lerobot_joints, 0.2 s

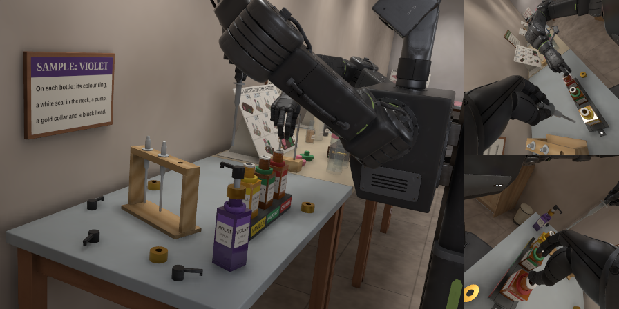R joints 112 56 -96 131 123 -57 -20, 337 -79 1019, -5 1 -100, -2 100 1, 37, tips 13 15 104, 20 64 105, 5 64 105, -9 34 56, -18 33 50. L joints 136 53 -100 109 136 -71 -19, 397 120 1169, 1 1 -100, -23 97 1, 5, tips 13 -29 104, 20 -47 105, 5 -47 105, -8 -36 47, -19 -35 43. Torso joints 644. Base. Camera -52 1079 1249, 41 -88 -24, -89 -44 9
{"right_j1.pos": 112.3, "right_j2.pos": 56.4, "right_j3.pos": -95.5, "right_j4.pos": 130.8, "right_j5.pos": 122.6, "right_j6.pos": -56.7, "right_j7.pos": -20.4, "right_grip.pos": 46, "right_thumb_x.pos": 12.8, "right_thumb_y.pos": 14.7, "right_thumb_z.pos": 104.3, "right_index_x.pos": 20.2, "right_index_y.pos": 63.6, "right_index_z.pos": 105.4, "right_middle_x.pos": 5.5, "right_middle_y.pos": 64.4, "right_middle_z.pos": 104.9, "right_ring_x.pos": -8.8, "right_ring_y.pos": 33.5, "right_ring_z.pos": 55.6, "right_little_x.pos": -18.0, "right_little_y.pos": 32.9, "right_little_z.pos": 50.0, "left_j1.pos": 136.0, "left_j2.pos": 52.9, "left_j3.pos": -100.4, "left_j4.pos": 108.7, "left_j5.pos": 136.0, "left_j6.pos": -71.1, "left_j7.pos": -19.0, "left_grip.pos": 6, "left_thumb_x.pos": 12.9, "left_thumb_y.pos": -29.4, "left_thumb_z.pos": 103.9, "left_index_x.pos": 19.6, "left_index_y.pos": -47.2, "left_index_z.pos": 105.2, "left_middle_x.pos": 4.7, "left_middle_y.pos": -46.6, "left_middle_z.pos": 105.0, "left_ring_x.pos": -8.3, "left_ring_y.pos": -35.6, "left_ring_z.pos": 47.0, "left_little_x.pos": -18.5, "left_little_y.pos": -35.4, "left_little_z.pos": 42.8, "t1.pos": 644.5, "forward.pos": 0.0, "left.pos": 0.0, "turn_left.pos": 0.0}

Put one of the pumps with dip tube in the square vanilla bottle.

{"right_j1.pos": 112.3, "right_j2.pos": 56.3, "right_j3.pos": -95.5, "right_j4.pos": 130.7, "right_j5.pos": 122.5, "right_j6.pos": -56.7, "right_j7.pos": -20.4, "right_grip.pos": 46, "right_thumb_x.pos": 13.0, "right_thumb_y.pos": 15.1, "right_thumb_z.pos": 104.3, "right_index_x.pos": 20.2, "right_index_y.pos": 64.3, "right_index_z.pos": 104.6, "right_middle_x.pos": 5.4, "right_middle_y.pos": 64.4, "right_middle_z.pos": 104.8, "right_ring_x.pos": -8.8, "right_ring_y.pos": 33.5, "right_ring_z.pos": 55.7, "right_little_x.pos": -17.8, "right_little_y.pos": 33.0, "right_little_z.pos": 50.0, "left_j1.pos": 135.9, "left_j2.pos": 53.7, "left_j3.pos": -100.0, "left_j4.pos": 117.2, "left_j5.pos": 136.0, "left_j6.pos": -65.9, "left_j7.pos": -15.5, "left_grip.pos": 0, "left_thumb_x.pos": 13.8, "left_thumb_y.pos": -41.6, "left_thumb_z.pos": 99.3, "left_index_x.pos": 18.8, "left_index_y.pos": -41.2, "left_index_z.pos": 103.3, "left_middle_x.pos": 4.5, "left_middle_y.pos": -40.9, "left_middle_z.pos": 102.2, "left_ring_x.pos": -8.3, "left_ring_y.pos": -35.3, "left_ring_z.pos": 47.0, "left_little_x.pos": -18.3, "left_little_y.pos": -35.4, "left_little_z.pos": 42.9, "t1.pos": 644.4, "forward.pos": 0.0, "left.pos": 0.0, "turn_left.pos": 0.0}
